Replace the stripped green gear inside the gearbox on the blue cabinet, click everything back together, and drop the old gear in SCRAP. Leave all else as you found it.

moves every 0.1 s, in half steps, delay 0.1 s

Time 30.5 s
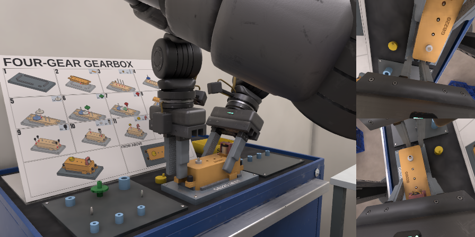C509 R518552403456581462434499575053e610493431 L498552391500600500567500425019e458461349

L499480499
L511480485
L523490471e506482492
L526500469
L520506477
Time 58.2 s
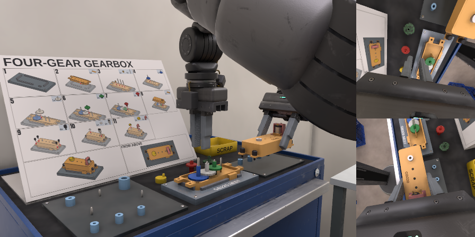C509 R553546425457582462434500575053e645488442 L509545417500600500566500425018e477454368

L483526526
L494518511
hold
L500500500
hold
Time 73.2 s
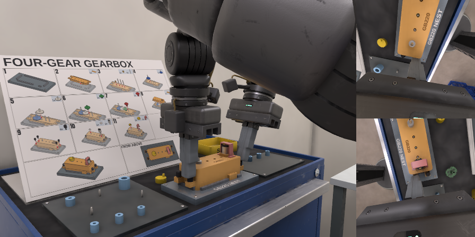C509 R534551411473594477434500575000e613480430 L504550385499600501566501425000e460457348

R483484518 L485484519
R471488531 L471486534
R470498535 L468498534
R477506526 L478506523
R491510511 L491512511
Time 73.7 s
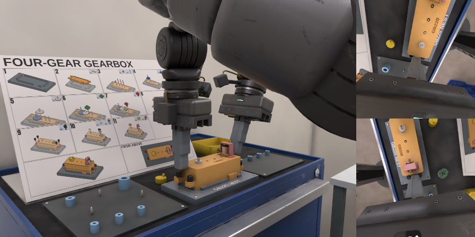C509 R529548416474594477434500575000e608478427 L499548390500600500566500425000e460457348

R500512503 L500512503
R503518497 L503516500
R501524499 L501522499
R500528500 L500526500
R499534501 L499532501
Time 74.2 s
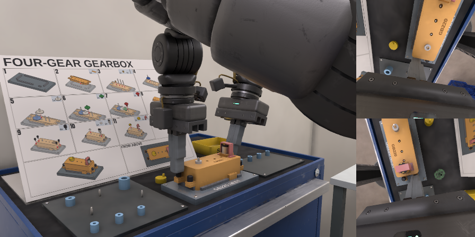C509 R528550417473594478434499575000e608479427 L498550391500600501566501425000e459459349

R499534501 L499534501
hold
hold
R499516501 L499514501
R499498501 L499496501e504490496
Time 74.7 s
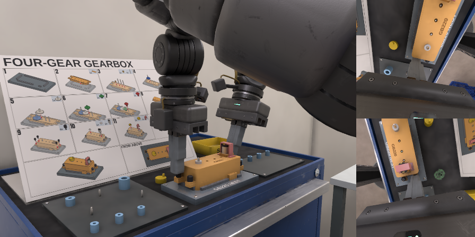C509 R528551417472593478434498575000e609480428 L498550390499600501566502425000e459459349

R495482510497498497500 L493482501e505482488
R491468516497500503518 L487468504499500499536
R483468526492500510500 L482466513
R476480533485500516500 L479474530
R465496545479500522500 L473490554
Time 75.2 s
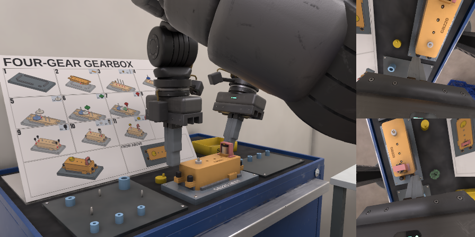C509 R526546420470592474434500575006e608478427 L496545392500600500566500425010e460456346

R461506549479500524500 L469506571
R464514543483500520500 L474526564
R474518531491500514500 L481540544
R486514515 L490544519
R493506504500500503500 L497538505e501518516
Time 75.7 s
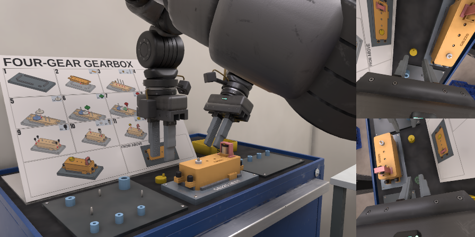C509 R518548430457582462434500575018e605486427 L490550405500600499566499425036e462460354

L500524500
hold
hold
hold
hold
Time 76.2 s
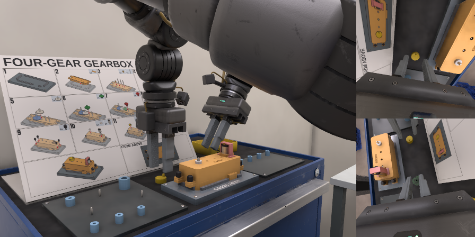C509 R518548430457582462434500575018e605486427 L490554405500600500566500425036e462461355

R500508500 L500510500
R501518501 L501520501
R501528501 L501528501
R501532501 L500530500
R500526500 L500526500
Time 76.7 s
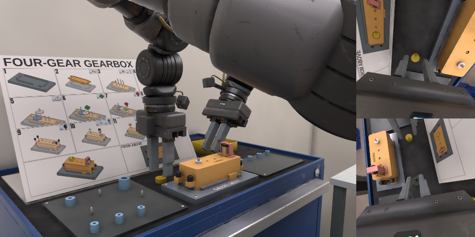C509 R518552430457582462434500575018e605489427 L490557405500600500566500425036e461464356

R500518500 L500518500
hold
L501502499
hold
R501500499500500500482 L501500499500500500464
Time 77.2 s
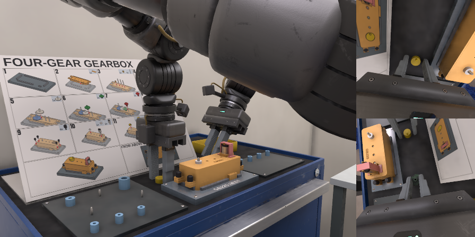C509 R518555430457582462434500575018e605490427 L490560405500600500566500425036e461465357

hold
hold
hold
hold
hold
